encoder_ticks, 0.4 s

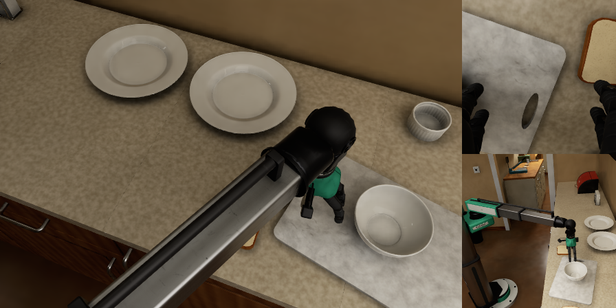R joints 70 204 272 0 -90 -122, 373 -900 70, 0 0 -100, 61 79 0, 126, tips 18 -74 146, 18 74 147, -18 74 147, -18 -74 147. Torso joints 887. Camera 121 -621 803, 48 -22 -85, -41 -91 1
2848,204,272,2049,1026,656,126,18,-74,146,18,74,147,-18,74,147,-18,-74,147,887

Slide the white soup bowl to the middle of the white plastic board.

2848,203,272,2049,1026,656,126,18,-74,146,18,74,147,-18,74,147,-18,-74,147,933
